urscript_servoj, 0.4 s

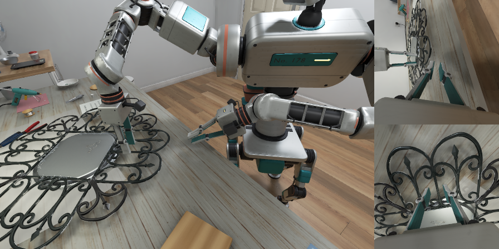R joints 10 123 -7 100 142 -76 110, 522 -595 61, 0 0 -100, 99 11 0, 40. L joints 97 -11 -90 91 -140 43 -76, 443 -372 50, 5 -86 -50, -2 50 -86, 16. Torso joints 127. Camera 962 -273 479, -80 -19 -57, -19 98 -6
servoj([0.1722, 2.1460, -0.1292, 1.7506, 2.4764, -1.3207, 1.9223]) # right
rq_move(184) # right
servoj([1.6896, -0.1915, -1.5723, 1.5922, -2.4388, 0.7430, -1.3259]) # left
rq_move(226) # left
set_torso([0.127])

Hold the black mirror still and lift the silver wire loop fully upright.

servoj([0.1207, 2.1151, -0.1263, 1.7643, 2.4070, -1.2531, 1.9243]) # right
